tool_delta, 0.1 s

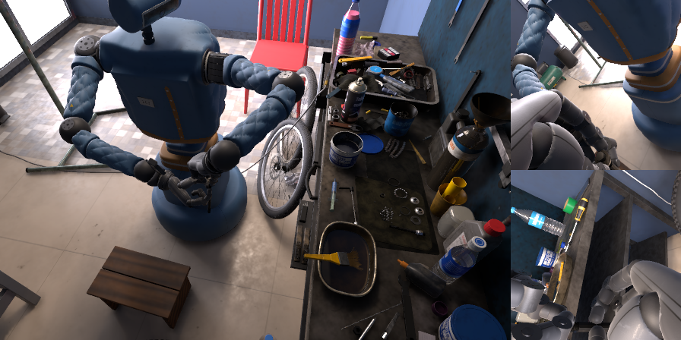R -135 792 592, 97 -4 23, 23 44 -87, 0, tips 17 36 107, 24 52 109, 6 45 63, -14 43 56. L -139 743 592, 0 100 0, 75 0 -66, 10, tips 15 -34 123, 25 -61 125, 6 -59 123, -13 -41 61. Camera 876, 0 76 65, 100 0 0

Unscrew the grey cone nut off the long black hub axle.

R500500500500500500500t507515494i499481481m500500500r500500500 L501499500500500446490t503495499i500504499m500499501r500500498
